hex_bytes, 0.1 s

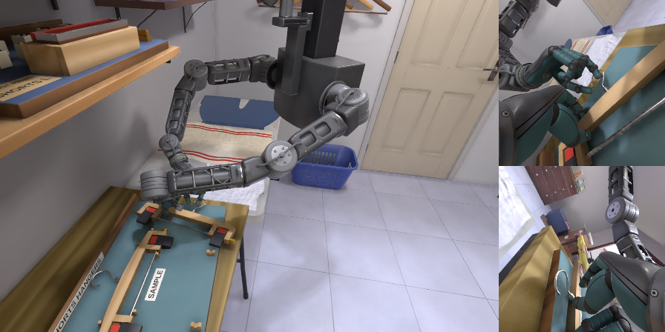R -168 638 716, -1 73 -68, 89 -30 -34, 11, tips 15 28 124, 15 66 125, 6 43 74, -10 40 66. L -250 659 697, -30 95 9, -29 0 -96, 19, tips 15 -30 124, 22 -64 125, 4 -65 125, -12 -60 121. Base. Camera 1500, 2 56 83, 100 -4 0

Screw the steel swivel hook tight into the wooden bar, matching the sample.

8317ED7BC8247AE76CE1A800800800800800800800800800800800800800800800800800800F38800800800800800800800800800800800800800800800
